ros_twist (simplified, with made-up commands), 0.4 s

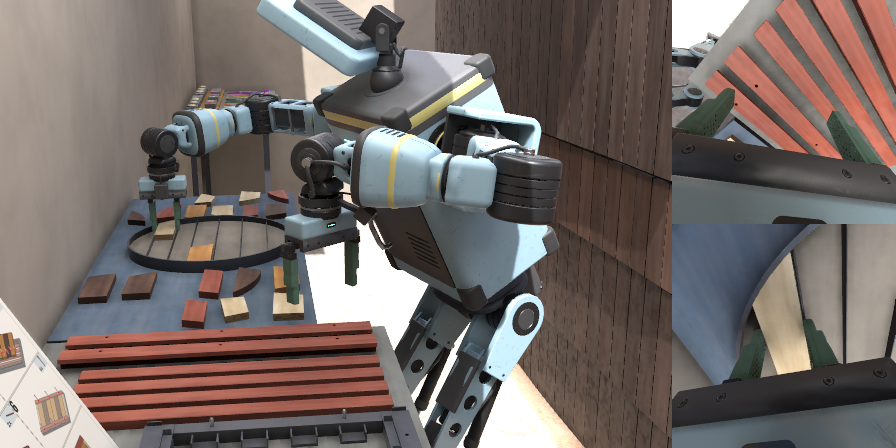R 448 -511 33, 0 0 -100, -93 37 0, 45. L 417 333 133, 0 0 -100, 97 25 0, 110. Base. Camera 946 1463 583, -42 -86 -27, -90 45 -2

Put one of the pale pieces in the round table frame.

right_twist: {linear: {x: -0.001, y: -0.001, z: -0.001}, angular: {x: 0.00, y: 0.00, z: 0.00}}
right_gripper: {position: 0.060}
left_twist: {linear: {x: 0.000, y: 0.000, z: 0.000}, angular: {x: 0.00, y: 0.00, z: 0.00}}
left_gripper: {position: 0.110}
cmd_vel: {linear: {x: 0.000, y: 0.000}, angular: {z: 0.000}}
